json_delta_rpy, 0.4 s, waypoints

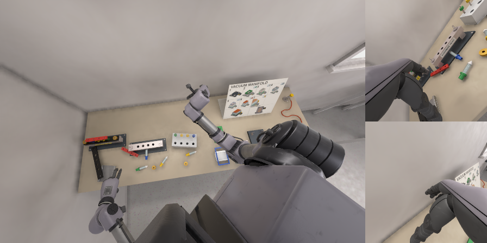R 429 -412 292, 52 -2 -85, -12 -99 -5, 96, tips 15 -12 123, 26 105 124, 5 106 125, -16 106 122, -40 102 103. L 422 292 151, 33 6 -94, -65 74 -18, 96, tips 15 12 123, 26 -105 124, 5 -106 125, -11 -40 66, -27 -38 59. Base. Head -47 71. Camera 196 -39 959, 23 -24 -94, -74 -68 0

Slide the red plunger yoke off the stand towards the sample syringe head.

{"right": {"position": {"x": -0.3, "y": 0.2, "z": -0.5}, "rotation": {"roll": -0.2, "pitch": 0.1, "yaw": -0.1}}, "left": {"position": {"x": -0.3, "y": 0.0, "z": 0.2}, "rotation": {"roll": -0.1, "pitch": 0.0, "yaw": 0.0}, "thumb": {"thumb_x": 0.0, "thumb_y": -0.3, "thumb_z": 0.1}, "index": {"index_x": 0.0, "index_y": 0.1, "index_z": 0.0}, "middle": {"middle_x": 0.0, "middle_y": 0.1, "middle_z": 0.0}, "ring": {"ring_x": 0.1, "ring_y": 0.0, "ring_z": -0.1}, "little": {"little_x": 0.3, "little_y": -0.1, "little_z": -0.1}}, "base": {"forward": 42.5, "left": 41.1, "turn_left": -12.6}}
